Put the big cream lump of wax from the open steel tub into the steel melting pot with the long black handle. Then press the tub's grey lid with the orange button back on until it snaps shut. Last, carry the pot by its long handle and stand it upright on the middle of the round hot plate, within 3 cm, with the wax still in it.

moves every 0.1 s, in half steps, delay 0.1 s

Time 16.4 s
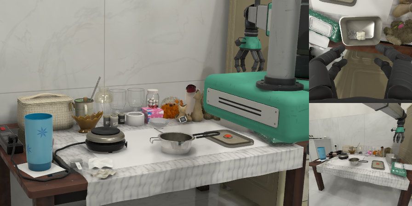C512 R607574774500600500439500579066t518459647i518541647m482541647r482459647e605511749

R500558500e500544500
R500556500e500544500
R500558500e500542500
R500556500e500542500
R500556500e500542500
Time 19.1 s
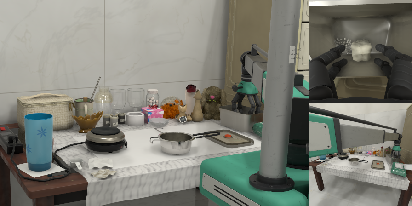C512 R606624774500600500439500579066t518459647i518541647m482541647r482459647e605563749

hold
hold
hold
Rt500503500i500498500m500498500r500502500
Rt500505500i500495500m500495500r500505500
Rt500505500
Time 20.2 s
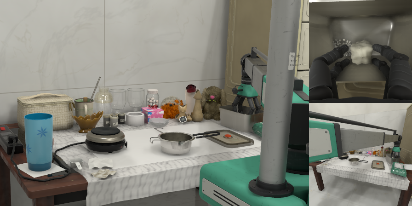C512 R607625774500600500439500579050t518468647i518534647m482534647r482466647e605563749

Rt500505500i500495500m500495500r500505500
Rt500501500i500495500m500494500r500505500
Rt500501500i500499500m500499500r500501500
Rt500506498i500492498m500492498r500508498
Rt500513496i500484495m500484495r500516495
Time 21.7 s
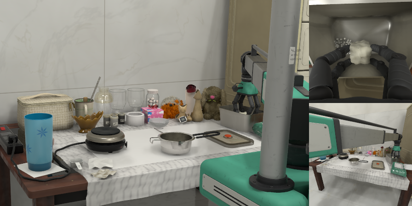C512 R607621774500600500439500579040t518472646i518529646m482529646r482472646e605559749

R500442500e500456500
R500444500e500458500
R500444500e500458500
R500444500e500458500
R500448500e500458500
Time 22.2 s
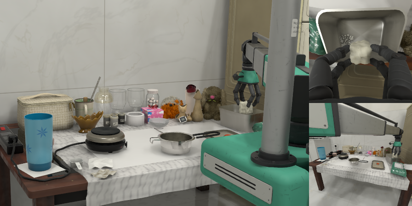C512 R607608774500600500439500579040t518472646i518529646m482529646r482472646e605547749

R500460500e500462500
hold
hold
hold
R489500487500494500500
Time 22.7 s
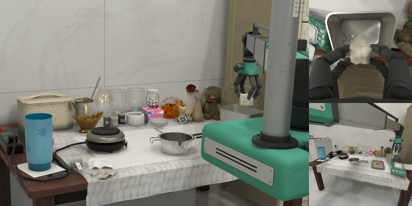C512 R607601774500600500439500579040t518472646i518529646m482529646r482472646e605539749

R475500471500488500500
R457498451500480500500
R445500436500472500500
R434500422500468500500
R429500417500466500500
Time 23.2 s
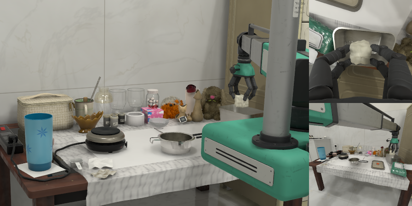C512 R596601762500600500426500567040t518472646i518529646m482529646r482472646e593539735

R427498417500464500500
R425500416500464500500
R427500415500464500500
R427500415498464501500
R427498415498464501500
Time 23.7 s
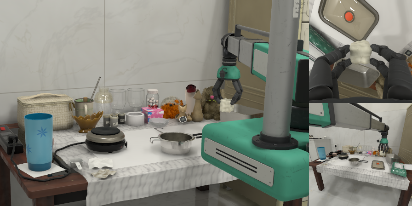C512 R576601738500600501408500538040t518472646i518529646m482529646r482472646e575539711

R427500417500464500500
R425500416500464500500
R427500417500464500500
R427498415499464502500
R427500415499464502500
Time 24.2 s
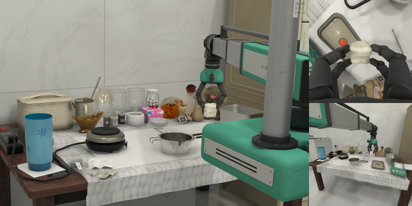C512 R556601714500600501400500504040t518472646i518529646m482529646r482472646e558539687

R427500417498466499500
R427500417498466499500
R427500417499464502500
R429500417499464502500
R435500425500468500500
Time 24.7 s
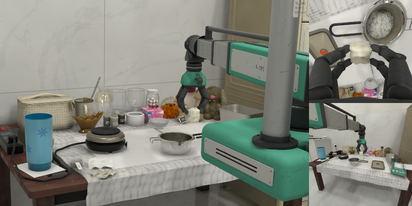C512 R535601691500600500405500470040t518472646i518529646m482529646r482472646e541539665

R446500438500474500500
R462500455499482502500
R475500471499488502500
R487500486
R497500497498498499500
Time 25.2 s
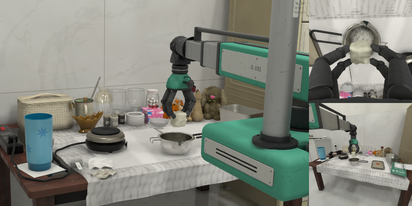C512 R524601677500600500412500452040t518472646i518529646m482529646r482472646e533539654

hold
R500500500500500500500
hold
R500510500e500510500
R500524500e500524500
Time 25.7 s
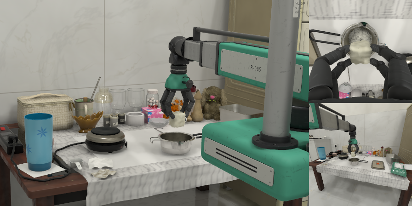C512 R524601677500600500412500452040t518472646i518529646m482529646r482472646e533539654

R500540500e500536500
R500550500e500542500
R500556500e500544500
R500556500e500544500
R500556500e500542500
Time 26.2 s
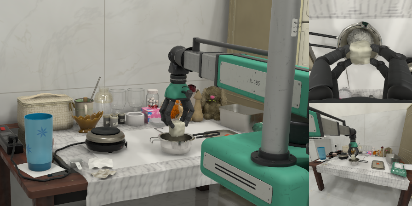C512 R524612677500600500412500452040t518472646i518529646m482529646r482472646e533552654

R500554500e500542500
R500550500e500542500
R500538500e500540500
R500520500e500520500
hold
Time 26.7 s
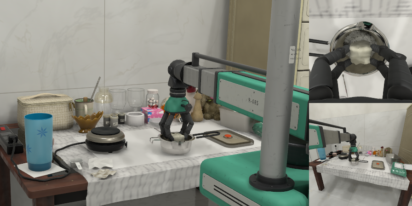C512 R524623677500600500412500452040t518472646i518529646m482529646r482472646e533562654

hold
hold
Rt500510497i500485496m500485496r500514496
Rt500503499i500496499m500496499r500504499
Rt500499500i500501500m500501500r500499500
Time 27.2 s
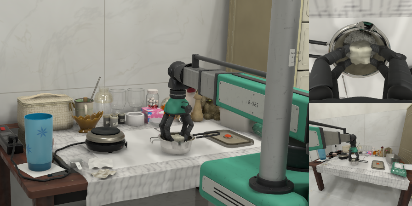C512 R524623677500600500412500452041t518472646i518529646m482529646r482472646e533562654

Rt500498500i500502500m500502500r500498500
Rt500497500i500503500m500503500r500497500
hold
hold
Rt500499500r500498500
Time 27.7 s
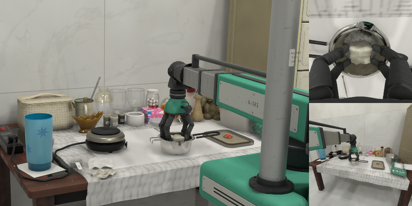C512 R524623677500600500412500452048t518468646i518532646m482532647r482469646e533562654

Rt500499500
hold
hold
hold
hold
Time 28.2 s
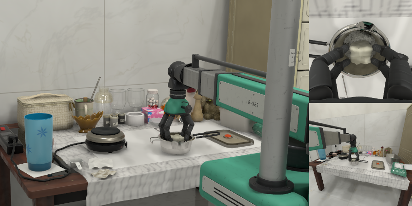C512 R524623677500600500412500452049t518467646i518533646m482533647r482467646e533562654

R500494500
R500480500e500480500
R500464500e500466500
R500454500e500458500
R500452500e500456500
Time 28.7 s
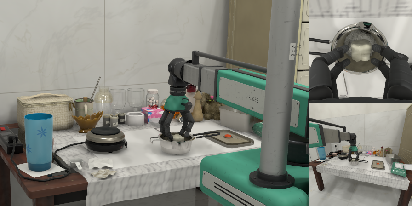C512 R524619677500600500412500452049t518467646i518533646m482533647r482467646e533557654

R500460500e500460500
R500476500e500476500
hold
hold
hold
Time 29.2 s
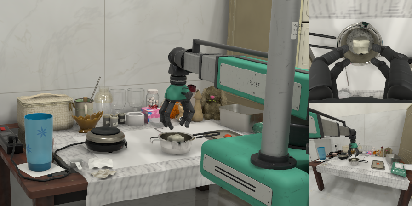C512 R524611677500600500412500452049t518467646i518533646m482533647r482467646e533549654

hold
hold
hold
hold
hold
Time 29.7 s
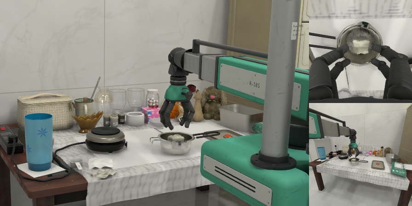C512 R524611677500600500412500452049t518467646i518533646m482533647r482467646e533549654

hold
hold
hold
Rt500493501i500506501m500506501r500494501
Rt500473501i500527501m500527501r500474501
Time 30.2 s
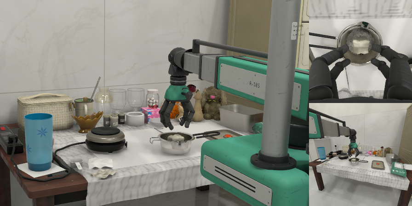C512 R524611677500600500412500452052t518466647i518534647m482534647r482466647e533549654

Rt500451494i500549494m500550494r500451494
Rt500445483i500559483m500559483r500441483
Rt500459481i500545480m500545480r500454480
Rt500478486i500525485r500475485
hold
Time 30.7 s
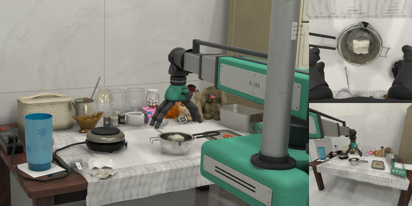C512 R524611677500600500412500452126t518404633i518599631m482599631r482401631e533549654

Rt500497496
Rt500499498
hold
R507500506t500505504i500492504m500492504r500508504
R521500516t500512509i500487508m500487508r500513508
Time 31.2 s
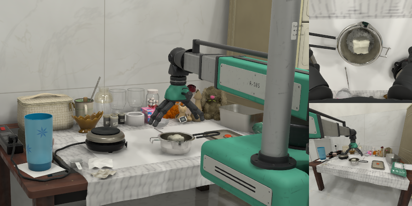C512 R524611677500600500412500452126t518400628i518599631m482598631r482401631e534549654

R538500529i500487508m500488507r500513508
R559500544t500506505i500495504m500495504r500505504
R578500558t500504503i500496503m500497502r500504503
R590500567t500499500i500498501m500499501r500502501
R595500573t500507503i500487506m500488506r500513506
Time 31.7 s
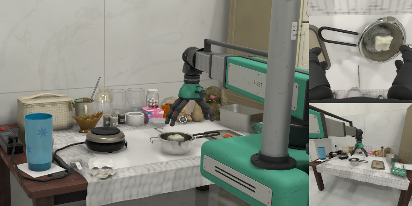C512 R542611691500600500412499452126t518412638i518587638m482587638r482413638e548549667

R597500573t500501500i500497501m500498501r500503501
R595500571t500506503i500491504m500491504r500509504
R595500573t500509505i500486506m500486506r500514506
R591500570t500510505i500485506m500485506r500515506
R581500561t500501502i500504500m500503500r500496500
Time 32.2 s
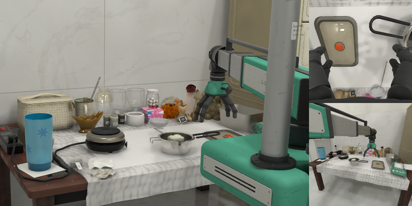C512 R568611711500600500412499452126t518422643i518571646m482571646r482429646e571549687

R564500548t500491496i500516493m500515493r500484493
R545500535
R528500520
R512500509
hold
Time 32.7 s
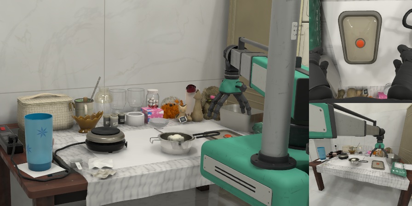C512 R579611720500600500412500452126t518413639i518586639m482586639r482414639e581549695

hold
hold
R500502500
R500512500e501512498
R500528500e501528498
R498542499e501538498
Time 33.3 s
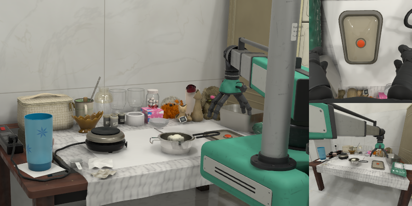C512 R579612720500600500412500452126t518413639i518587639m482586639r482413639e580550695

R498554499e501544498
R500558500e501544498
R500556500e500542500
R500556500e500542500
R500554500e500542500
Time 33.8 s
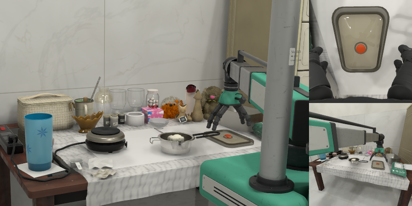C512 R579625720500600500412500452126t518413639i518587639m482586639r482413639e580565695

R500552500e500542500
R500542500e500542500
R500524500e500524500
hold
hold
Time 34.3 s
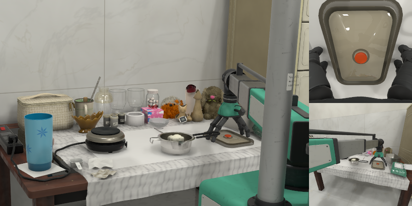C512 R579635720500600500412500452126t518413639i518587639m482586639r482413639e580573695

hold
hold
hold
hold
hold
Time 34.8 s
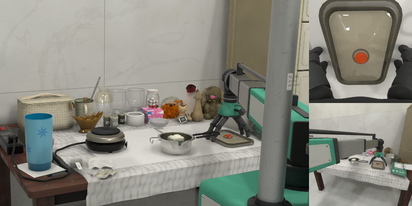C512 R579634720500600500412500452126t518413639i518587639m482586639r482413639e580573695

hold
hold
hold
hold
hold
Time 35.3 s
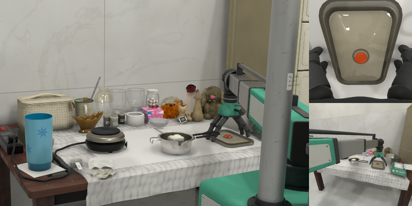C512 R579634720500600500412500452126t518413639i518587639m482586639r482413639e580573695

hold
hold
hold
hold
Rt500506504i500496503m500497502r500504503
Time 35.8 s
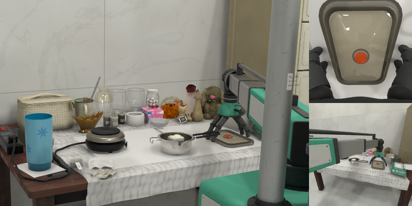C512 R579634720500600500412500452126t518413639i518587639m482586639r482413639e580573695

Rt500507505i500495504m500496503r500505504
Rt500506504
Rt500504503i500494504m500496503r500506504
Rt500503502i500493504m500496503r500507504
Rt500503502i500492504m500495503r500508504
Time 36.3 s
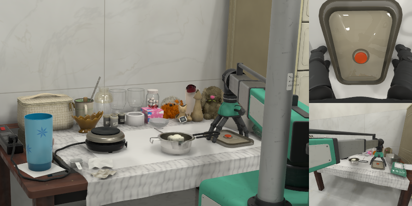C512 R579634720500600500412500452126t518421644i518581643m482582642r482419643e580573695

Rt500504501i500492502m500494503r500508502
Rt500504501i500498500m500494503r500503501
Rt500504501i500499500r500501500
Ri500493503m500493503r500507503
Rt500516505i500473508m500473507r500527508
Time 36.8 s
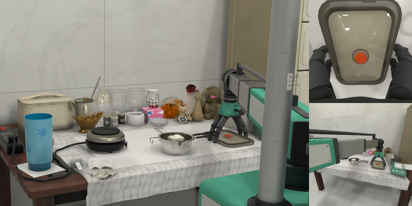C512 R579634720500600500412500452126t518424645i518578644m482577645r482423645e580573695

Rt500529506i500454507m500454507r500546507
Rt500535507i500447506m500447506r500554506
Rt500535507i500447506m500447506r500554506
Rt500536506i500446505m500447505r500554505
Rt500537506i500446504m500446504r500555504
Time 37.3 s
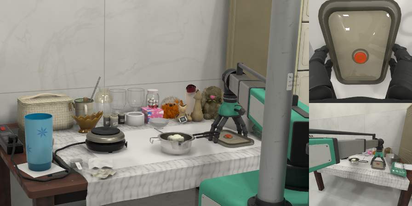C512 R579634720500600500412500452126t518425646i518574646m482574646r482425646e580573695

hold
hold
hold
R500498500
R500494500
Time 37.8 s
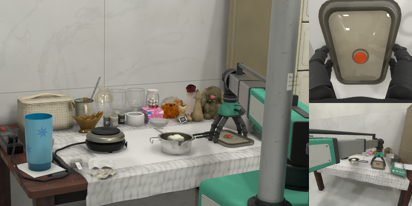C512 R579634720500600500412500452126t518426646i518574646m482574646r482426646e580573695

R500490500
hold
hold
hold
hold
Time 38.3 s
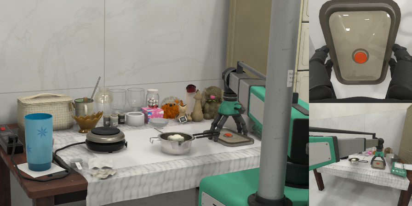C512 R579633720500600500412500452126t518426646i518574646m482574646r482426646e580571695

hold
R500494500
R500482500e500482500
R500466500e500468500
R500452500e500458500
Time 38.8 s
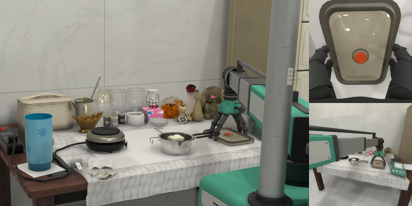C512 R579630720500600500412500452126t518426646i518574646m482574646r482426646e580567695

R500442500e500456500
R500444500e500456500
R500444500e500456500
R500444500e501458498
R500444500e501458498
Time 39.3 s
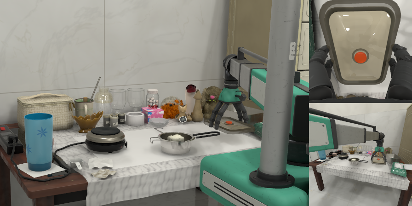C512 R579618720500600500412500452126t518426646i518574646m482574646r482426646e580555695

R500450500e501458498
R500464500e501466498
hold
hold
hold
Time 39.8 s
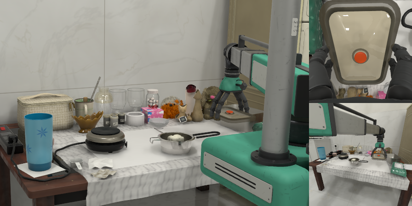C512 R579609720500600500412500452126t518426646i518574646m482574646r482426646e580548695

hold
hold
hold
hold
hold
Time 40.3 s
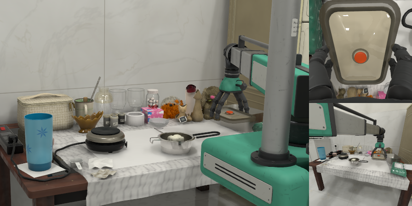C512 R579609720500600500412500452126t518426646i518574646m482574646r482426646e580548695

hold
hold
hold
hold
hold
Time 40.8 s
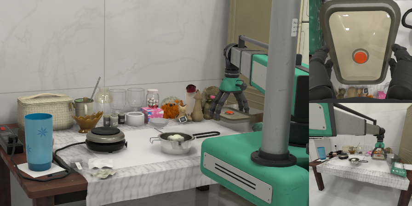C512 R579609720500600500412500452126t518426646i518574646m482574646r482426646e580548695

hold
hold
hold
hold
hold
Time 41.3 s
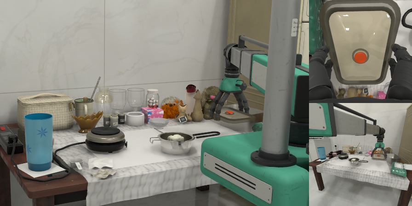C512 R579609720500600500412500452126t518426646i518574646m482574646r482426646e580548695

hold
hold
hold
hold
hold
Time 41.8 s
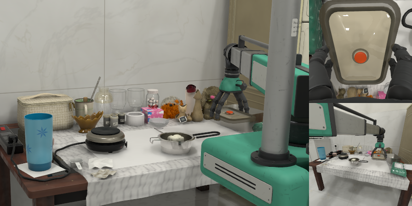C512 R579609720500600500412500452126t518426646i518574646m482574646r482426646e580548695

hold
hold
hold
hold
hold
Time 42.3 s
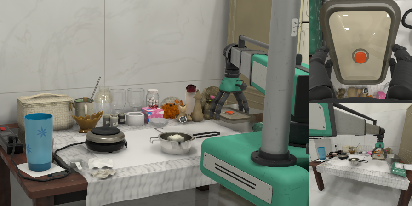C512 R579609720500600500412500452126t518426646i518574646m482574646r482426646e580548695

hold
hold
hold
R501500502
R508500517
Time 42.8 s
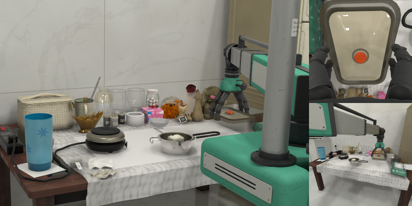C512 R579609720500600500412500452126t518426646i518574646m482574646r482426646e580548695

R516500535500498500500
R527500561500494500500
R536500584500492500500
R542500600500492500500
R546500607500490500500
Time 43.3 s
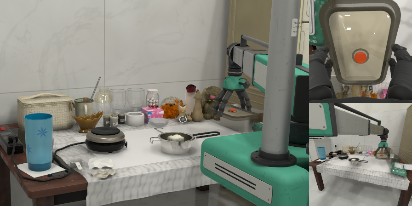C512 R586609735500600500415500448126t518426646i518574646m482574646r482426646e587548714

R549500610500490500500
R548500608502490501500
R539500595502492501500
R535500580501494498500
R526500557501494498500
